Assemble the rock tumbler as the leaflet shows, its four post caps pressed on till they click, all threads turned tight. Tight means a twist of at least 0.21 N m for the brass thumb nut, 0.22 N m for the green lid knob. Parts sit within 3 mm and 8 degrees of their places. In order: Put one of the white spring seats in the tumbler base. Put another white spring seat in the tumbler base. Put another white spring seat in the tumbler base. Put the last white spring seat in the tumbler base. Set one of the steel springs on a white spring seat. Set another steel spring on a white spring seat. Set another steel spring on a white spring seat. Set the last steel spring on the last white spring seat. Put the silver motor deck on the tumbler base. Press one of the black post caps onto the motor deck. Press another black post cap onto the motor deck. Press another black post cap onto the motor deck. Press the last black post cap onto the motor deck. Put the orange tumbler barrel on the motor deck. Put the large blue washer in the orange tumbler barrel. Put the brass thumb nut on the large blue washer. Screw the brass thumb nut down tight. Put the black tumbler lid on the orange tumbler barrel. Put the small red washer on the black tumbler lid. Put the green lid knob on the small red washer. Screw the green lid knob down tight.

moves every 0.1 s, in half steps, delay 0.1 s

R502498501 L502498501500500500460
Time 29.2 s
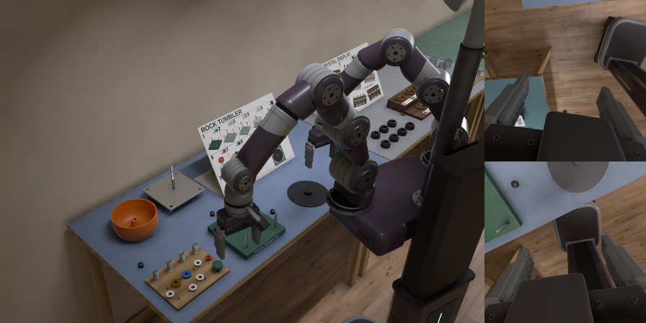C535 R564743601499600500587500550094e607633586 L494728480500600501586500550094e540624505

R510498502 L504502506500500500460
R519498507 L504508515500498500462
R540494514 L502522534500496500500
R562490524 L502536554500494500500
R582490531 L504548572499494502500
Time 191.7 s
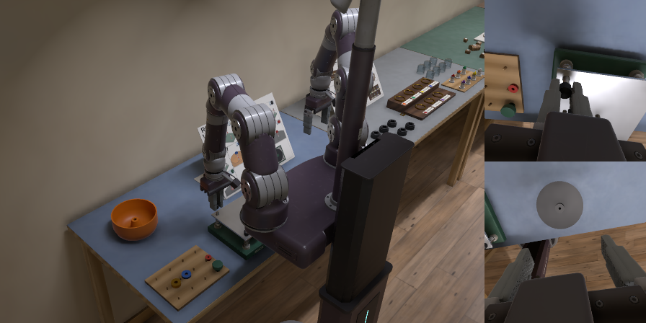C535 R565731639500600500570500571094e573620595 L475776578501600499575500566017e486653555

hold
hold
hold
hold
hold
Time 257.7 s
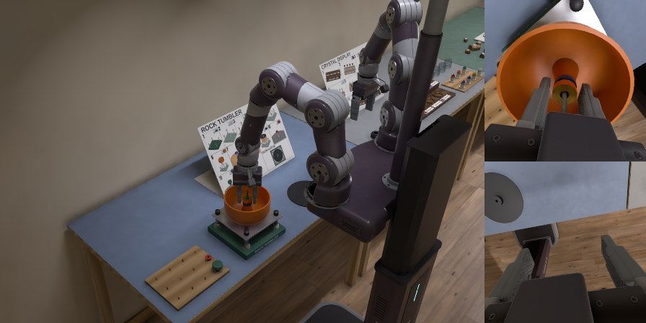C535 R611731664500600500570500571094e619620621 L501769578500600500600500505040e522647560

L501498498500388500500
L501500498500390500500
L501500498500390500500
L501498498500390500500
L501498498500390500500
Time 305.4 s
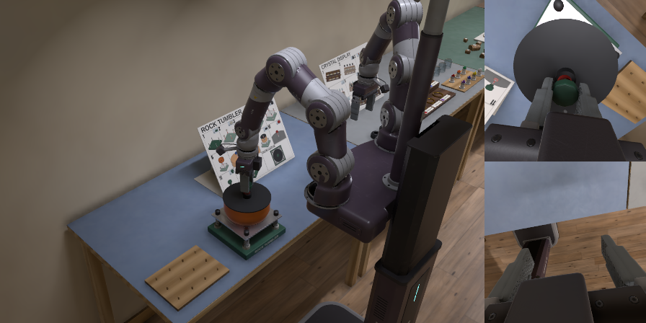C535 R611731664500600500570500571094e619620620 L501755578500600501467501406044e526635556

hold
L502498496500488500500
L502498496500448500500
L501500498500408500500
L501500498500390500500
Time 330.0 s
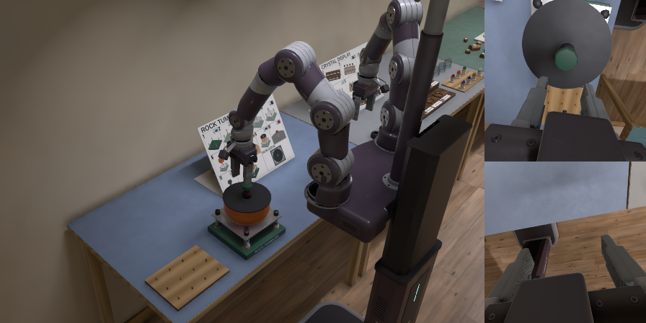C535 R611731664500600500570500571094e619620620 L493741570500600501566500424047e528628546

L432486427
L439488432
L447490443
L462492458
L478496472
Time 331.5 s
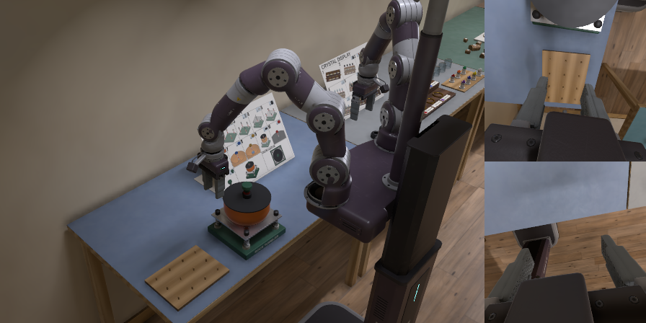C535 R611731664500600500570500571094e619620620 L475738551500600500566500425047e521629539

hold
hold
hold
hold
hold
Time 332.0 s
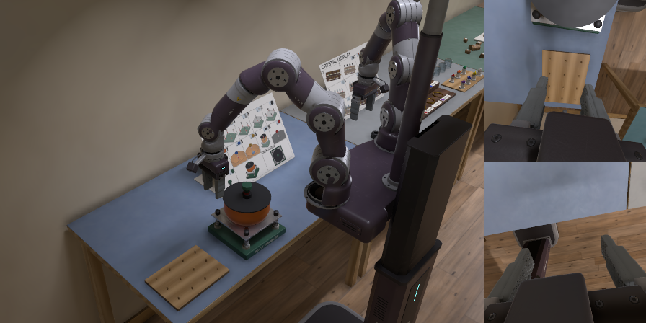C535 R611731664500600500570500571094e619620620 L475738551500600500566500425047e521629539

done
